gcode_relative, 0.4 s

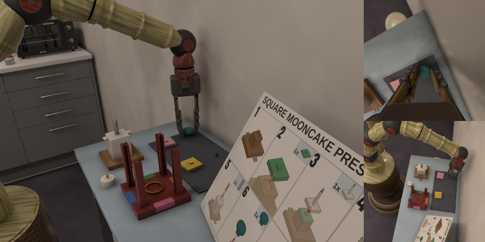R 669 107 38, 0 0 -100, 98 -19 0, 36. Camera 422 -817 486, 22 89 -41, 96 -27 -7

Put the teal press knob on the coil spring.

G91 G1 X-2.4 Y-1.1 Z12.8 A-0.1 B0.1 C1.0 S29.8
